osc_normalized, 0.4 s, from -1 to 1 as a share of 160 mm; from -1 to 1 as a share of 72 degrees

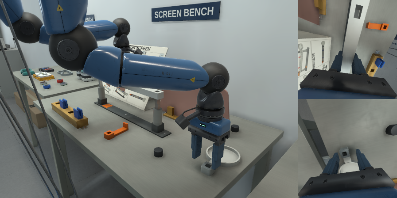R 255 -479 39, 0 0 -100, 36 93 0, 53. L 473 -71 153, 0 0 -100, -94 35 0, 31. Base. Camera -246 -577 387, 83 45 -33, 47 -88 -2

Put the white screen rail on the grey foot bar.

[0.000, 0.000, 0.000, 0.000, 0.000, 0.000, -0.13, -0.002, 0.004, -0.169, 0.000, 0.000, 0.000, 1.00, 0.000, 0.000, 0.000]
